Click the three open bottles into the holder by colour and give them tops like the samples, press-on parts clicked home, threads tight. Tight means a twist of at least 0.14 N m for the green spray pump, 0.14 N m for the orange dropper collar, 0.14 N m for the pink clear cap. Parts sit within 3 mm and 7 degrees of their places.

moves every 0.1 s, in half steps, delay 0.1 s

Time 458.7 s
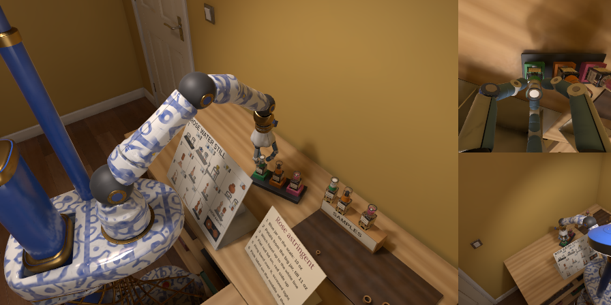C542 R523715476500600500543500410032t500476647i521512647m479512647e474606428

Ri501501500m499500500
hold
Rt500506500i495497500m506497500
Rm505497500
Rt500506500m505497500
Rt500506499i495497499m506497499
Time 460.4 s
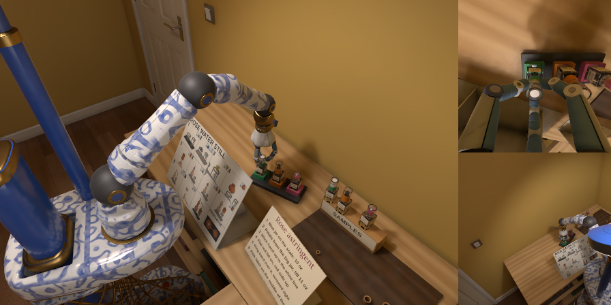C542 R522714476500600500543500410022t500481647i517509647m483509647e474606428

R498488498
R500492498
R500496500
hold
hold
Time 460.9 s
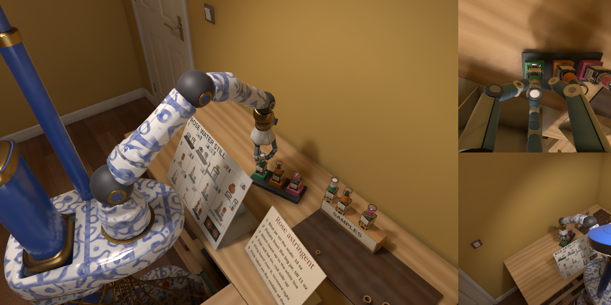C542 R522712476500600500543500410022t500481647i516509647m483509647e473605427

hold
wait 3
R500504500500494500500
R500508500500490500500
R500510500500492500500
R500508498
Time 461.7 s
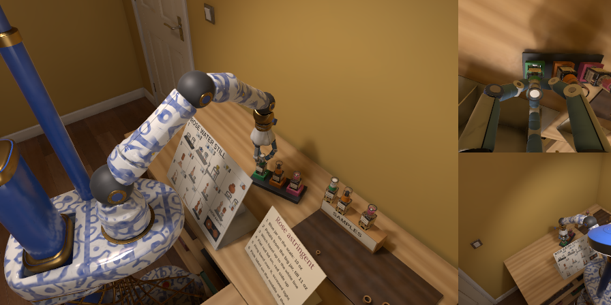C542 R522713476500600500547500412022t500481647i516509647m483509647e474605427

R500508498
R500506498
hold
Ri491495496
Rt500508497i490495495m510494496
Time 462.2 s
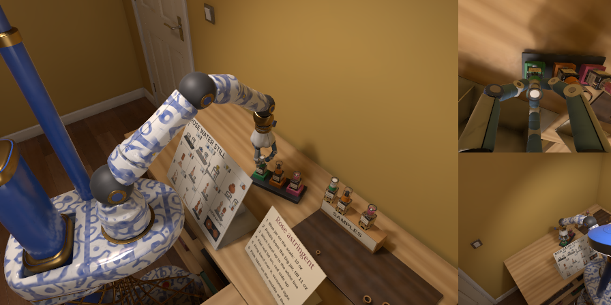C542 R522715476500600500548500412022t500481647i516509647m483509647e474606428

Rt500509496i489494494m511493495
Rt500507497i491495496m509495496
Rt500502499i497498499m503498498
Rt500499500i501500500m500501500
Rt500498500i502501500m499501500
Rt500498500i502501500m499501500
Rt500498500i502501500m498501500
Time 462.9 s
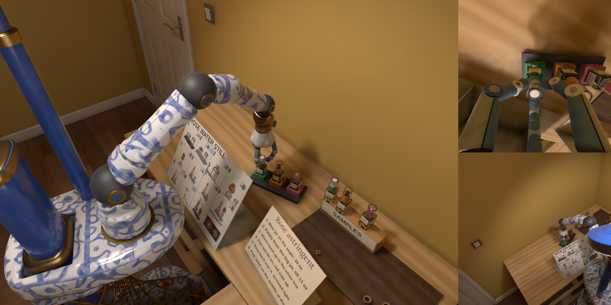C542 R522715476500600500548500412026t500479647i518511647m481510647e474606428

Rt500495500i505503500m496503500
Ri504502500
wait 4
R500500500
R500508500
R500516500
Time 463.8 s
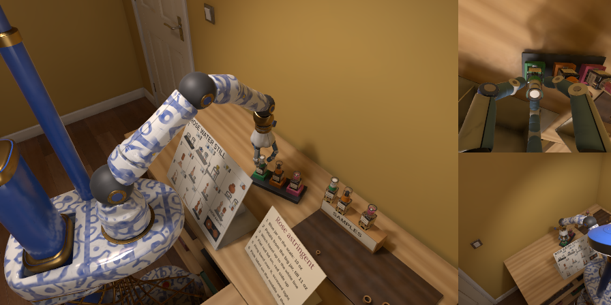C542 R522715476500600500548500412035t500474647i522513647m478513647e474606428

R500522500
R500520500
R500512500
hold
hold
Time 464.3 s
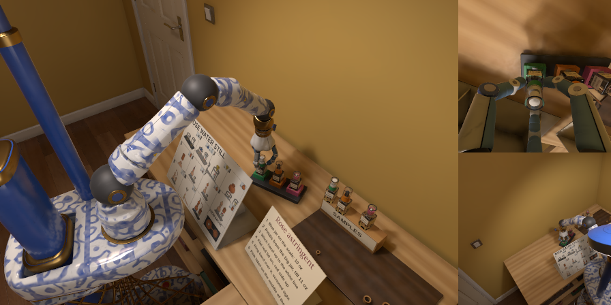C542 R522719476500600500548500412035t500474647i522513647m478513647e476608429

hold
Rt500506500i495497500m506497500
hold
Rt500506500i495497500m506497500
Ri499499499m503498499
Rt500504498i494497497m506496497
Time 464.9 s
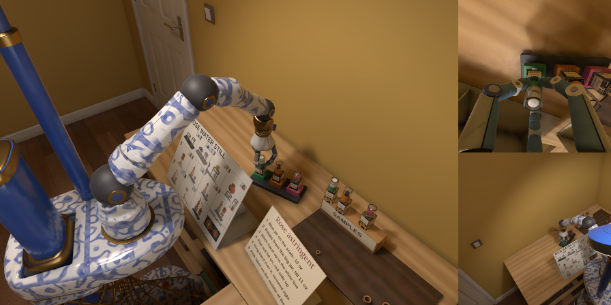C542 R522719476500600500548500412027t500479647i520511648m482511648e475608429

Rt500507497i490494495m509494495
hold
hold
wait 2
R500508500
R500518500
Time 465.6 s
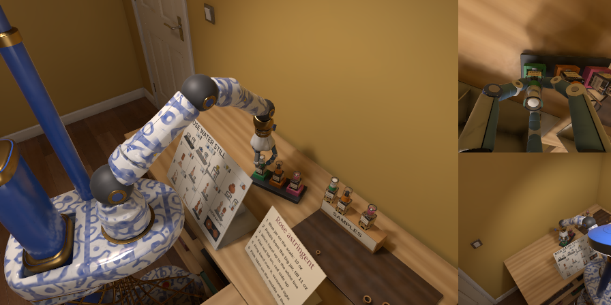C542 R522720476500600500548500412026t500479647i520511647m483510647e476608429

R498526500
R498534500t500508497i488493495m510494496
R498534500t500508496i486492494m511493495
Rt500509496
hold
R504502502500500500500t500509497
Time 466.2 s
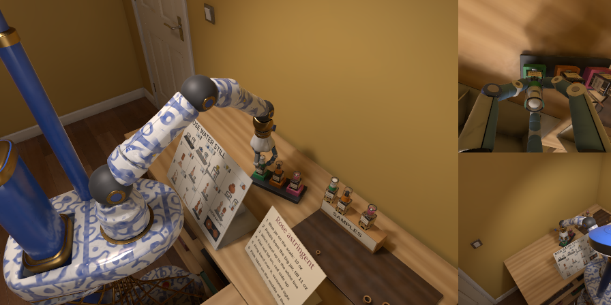C542 R522720476501600501548500412027t500480646i521512647m483511645e476609429

hold
hold
R502504502
hold
hold
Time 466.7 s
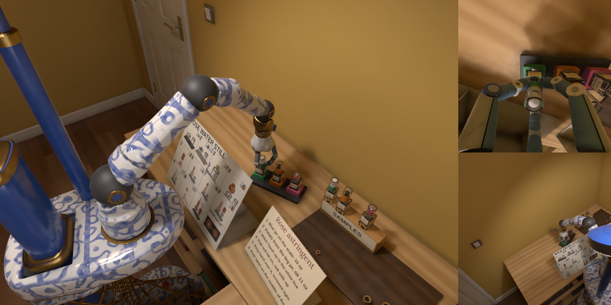C542 R523720476501600501548500412027t500480646i520512647m482511646e475609429

R500502500
R500500500
hold
R500500500
Rt500506498i490494496m508495497
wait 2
Ri490494495
Ri491495496
Rt500505498m507496497
R500500500i492495496m506496497
R500498500
R500496500t500504498i493496497m506496498
R500494500
R500492500m505497498
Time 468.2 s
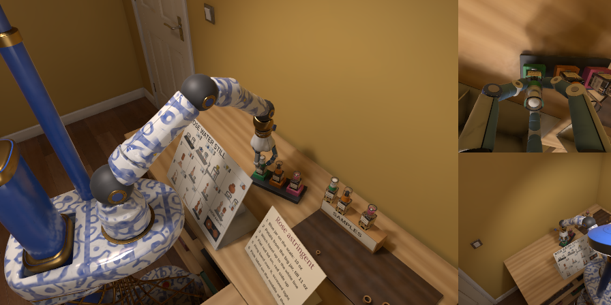C542 R523720475501600501548500412027t500479647i520511647m483510647e475608429

R500490500
Rm506496497
R500496500t500504499m507496497
Rt500505498i496498498m507495496
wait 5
Rt500502499i498499499m503498498
R500498500t500499500i500500501m501500500
Ri501501500m499500500
Rt500498500i502501500m499501500
R500500500t500498500m498501500
Rt500497500i503502500m498501500
Rt500495500i506503500m495503499
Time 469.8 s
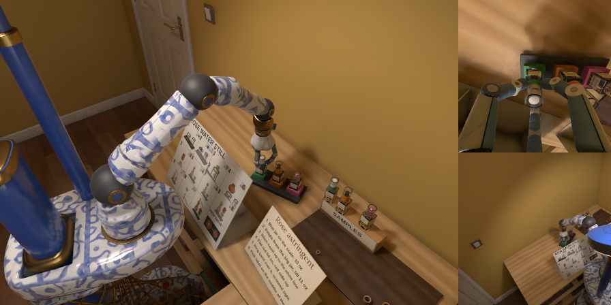C542 R523719476501600501548500412027t500478646i518510646m481512647e475608429

Rt500495500
hold
Rm498501500
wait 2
Ri501501500
R500498500
R500482500
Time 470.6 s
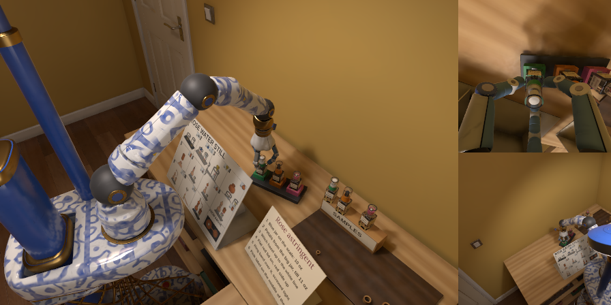C542 R523719476501600501548500412039t500472646i524514646m476514646e475608429

R500456500
R504438494504500494500
R514434486512502484500
R534446473514504482500
R559470457508506488500
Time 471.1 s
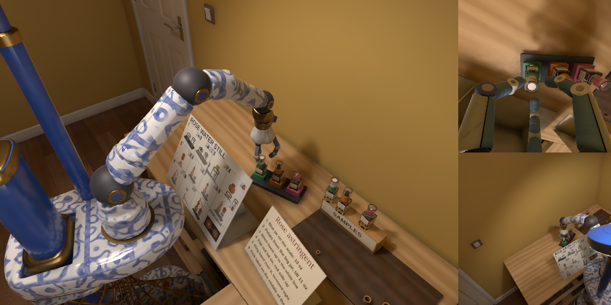C542 R525706474508599506547501412040t500472646i524514646m476514646e469598423

R569494453498506502500
R557510465488504518500
R536514479484502522500
R516508492490502514500
hold
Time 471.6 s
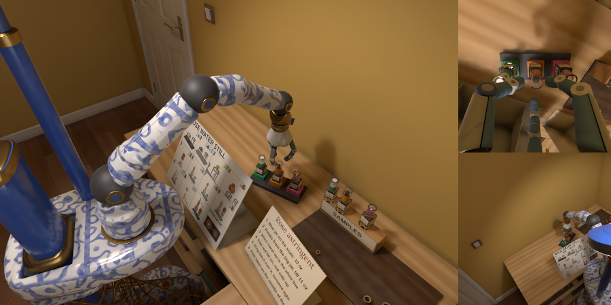C542 R538706465500600500544500410040t500472646i524514646m476514646e478607422

hold
hold
hold
hold
hold
hold
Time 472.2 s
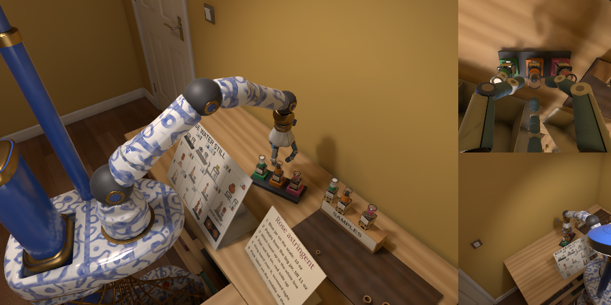C542 R538706465500600500543500410040t500472646i524514646m476514646e478607422

hold
R500500498
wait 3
R502516502
R502532502t500503499i496498499m504497499
R500538502t500502500i499499500m501499500
R498534500t500501500m501499500
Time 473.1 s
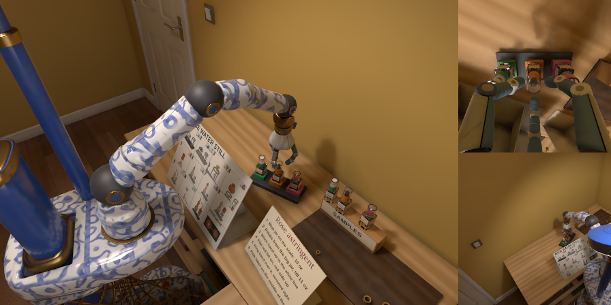C542 R538711465500600500543500410035t500474646i522513646m478513646e480610423

R500520500t500504499i496497498m505497498
Rt500499500i501500500m499500500
Rt500502499i496498499m503498499
Rt500499501i501501502m499501502
Rt500501500i499500500m501500500
Rt500499501i501501501m500501501
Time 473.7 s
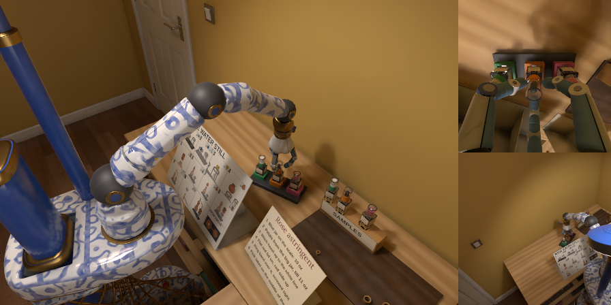C542 R538714465500600500543500410032t500476646i521512646m480512646e480611424

Rt500504501i497498501m503498501
Rm503498501
Rt500505500i496498500m504497500
Rt500506500i495497500m505497500
Rt500506500i495497500m501499500
Rt500500499i495497500
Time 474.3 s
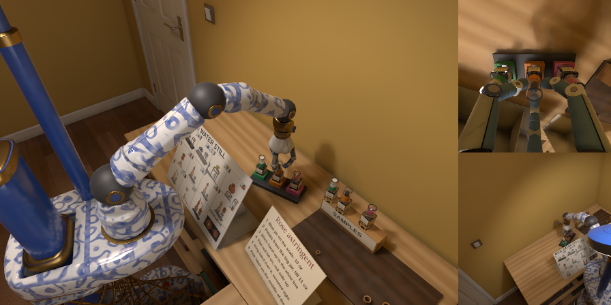C542 R538714465500600500543500410024t500481647i517510647m483510648e480611424

Rt500503498i496498498m505496497
Rt500507496i493496495m510494495
Rm511494495
Rt500508497i493496496m510495496
Rm509494496
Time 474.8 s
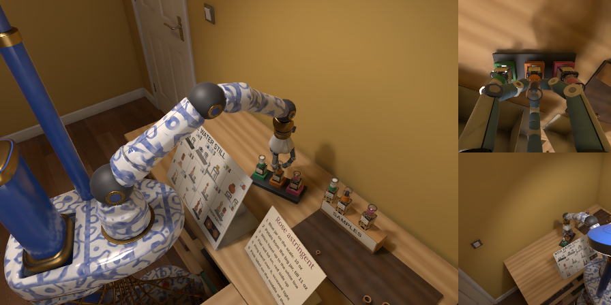C542 R538714465500600500543500410022t500481646i516509646m484510647e480611424

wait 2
R500496500
R500494500
R500492500
R500490498
R498488496
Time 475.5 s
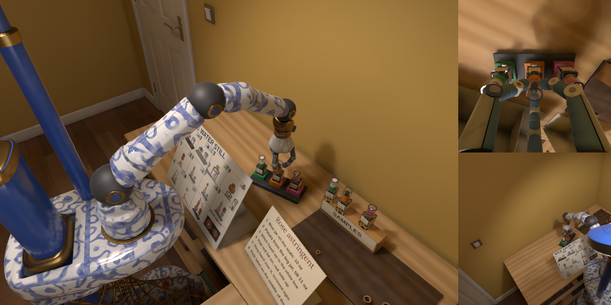C542 R538713465500600500543500410022t500481647i516509646m483510647e480610423

R498488496
hold
R500496500t500508497i491495496m510493495
Rt500509496i490494495m511492494
Ri489494495m512492494
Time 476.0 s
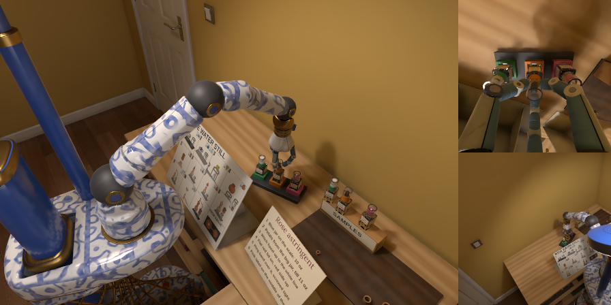C542 R538711465500600500543500410021t500481647i516509646m483510647e479609423

hold
hold
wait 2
R500502500500498498500e504500496
R500506500
R500510498500498500500
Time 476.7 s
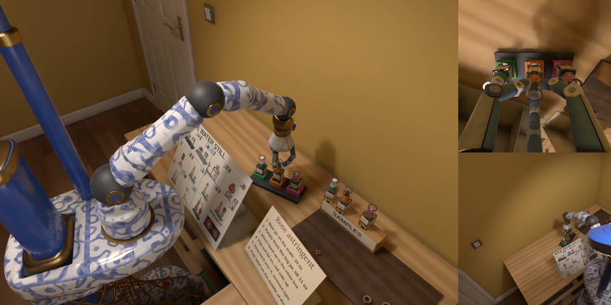C542 R538712465501600500544500410021t500481646i516509646m483510647e480610422

R500510500
R500508500
R500506500
hold
hold
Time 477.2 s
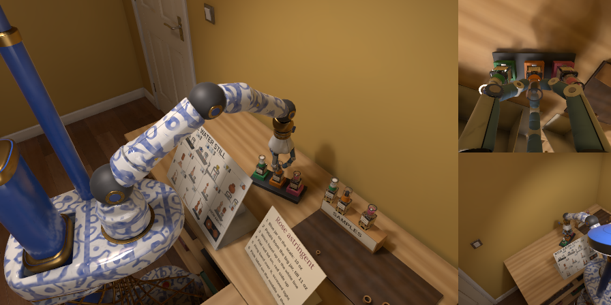C542 R538714465500600500545500410021t500481646i516509646m483510647e480611423

R500502500t500507497i492495496m509494496
Rt500502499i497498499m503498499
Rt500499500i501500500m499500500
Rt500499500i501501500m499501500
Rt500498500i502501500m498501500
Rt500498500i502501500m498501500
Rt500495500i505503500m496502500
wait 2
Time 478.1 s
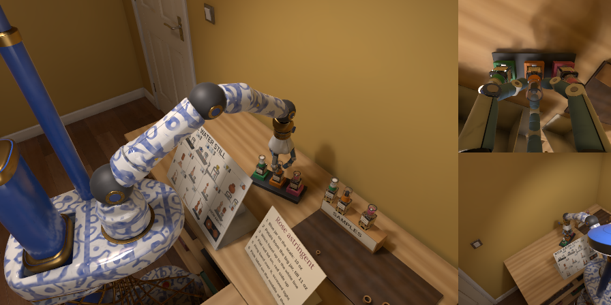C542 R538714465500600500545500410031t500476647i520511647m480512647e481611423

hold
hold
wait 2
R500510500
R500520500
R500526500
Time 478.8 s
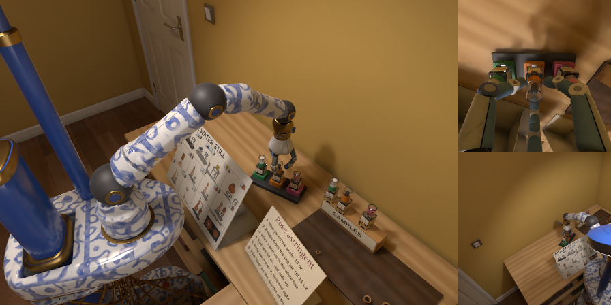C542 R538716465500600500545500410035t500474647i522513647m478513647e481612423

R500524498
R500514498
hold
R500500500
hold
Rt500503500i498499500m503498500
Rt500505500i496498500m505497500
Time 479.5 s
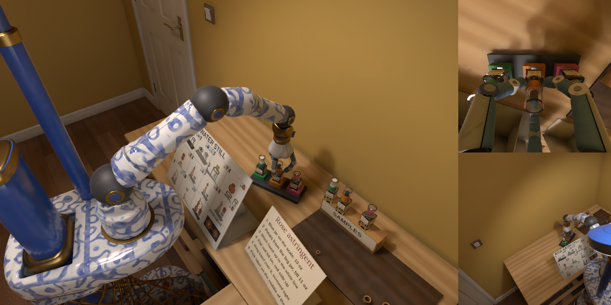C542 R538719465500600500545500410034t500475647i522513647m478513647e482614424

Rt500505500m505497500
Rt500505500i496497500m505497500
Rt500501500i500499500m506497500
Rt500503499i497498499m504498498
Rt500506497i492495496m508496495
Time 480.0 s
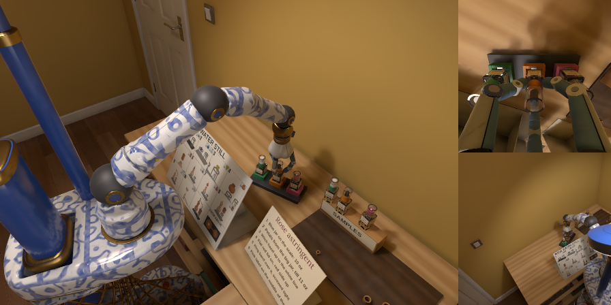C542 R538719465500600500545500410026t500479647i520511647m484510648e482613423

Rt500509496i489494495m509494494
Rt500507497i493496497m506495497
Rm505496497
hold
Ri494495497m506496497
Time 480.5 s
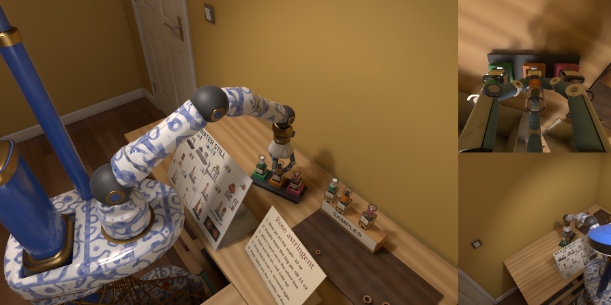C542 R538719465500600500545500410023t500480647i517510646m485509646e482614423

hold
R500500500t500507497
R500506500i493494497
R500514500m507495497
R500520500t500508496i492494496
R500524500t500509496i492493496m508494496
R500528500i491494496m510495495
R502528500
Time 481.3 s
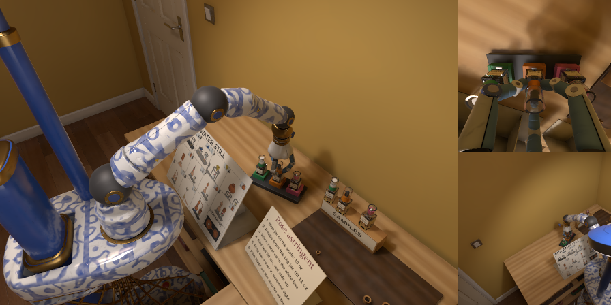C542 R538720465501600500545500411022t500479646i516510645m484508646e482614424

R502530500
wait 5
R502514500t500508497i493495498m510495496
R502502500t500507498i494496499m509496497
R502500500i495496499m508496497
R500500500t500506498i496496499
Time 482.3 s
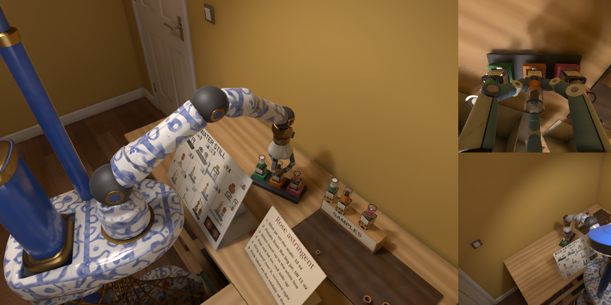C542 R538720465500600500545500411023t500479646i516510645m484509646e482614424

R500498500m507497497
R500496500
R502494500i496497498m506497498
R502492500i495496498
hold
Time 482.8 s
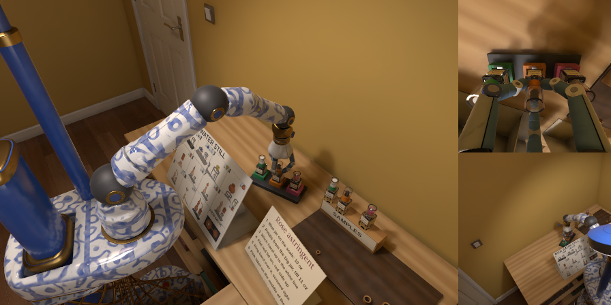C542 R538719465500600500545500411023t500479646i517510646m484509646e482613424

Rt500505498
hold
hold
Ri496497497
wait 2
R500498500t500502499i498498499m504498498
Rt500499500i500500501m501500500
Ri501501501m499501500
Rt500498500i501501500m499501500
Rt500498500i502501500m498501500
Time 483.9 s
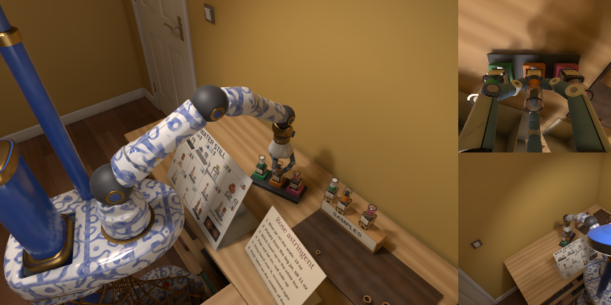C542 R538719465500600500545500410026t500478647i517511646m482510647e482613424

R498494500t500497500i503501500m498501500
R498468500t500495500i506503500m494504499
R500442498502500498500t500496500
R508432492506500488500m496503500
R522442482512500480500
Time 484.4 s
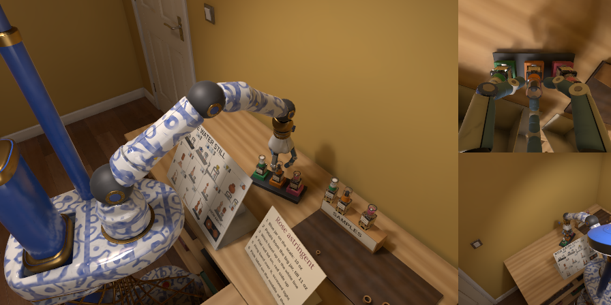C542 R539709464504600502545500411038t500472647i523514646m476513646e478607421

R547468465510500480500i501500501
R571496451504502490500e523514468
R569518457494502510500
R549528469488502524500
R524522488490500520500
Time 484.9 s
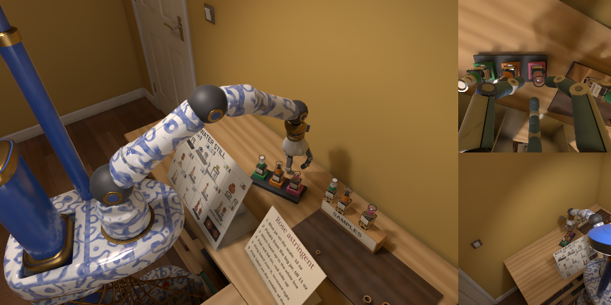C542 R553708455504600502544500410040t500472647i524514647m475514647e485614417

hold
hold
hold
R500500500
hold
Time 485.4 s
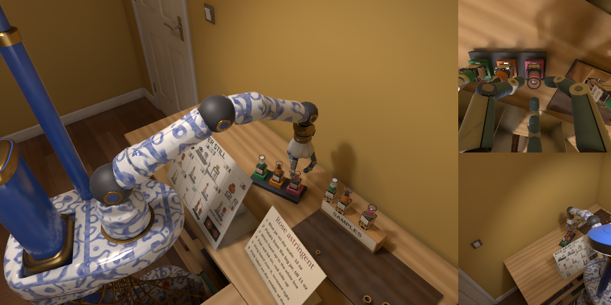C542 R554710455501600500544500410040t500472647i524514647m475514647e486617418

hold
R500514502t500502499i498498499m503499499
R500528504498502502500t500505498i493496497m507496497
R500534504t500501499i498499499m502499499
R500532502t500503500i496498499m504498499
R500528500t500503500i497498499m503498499
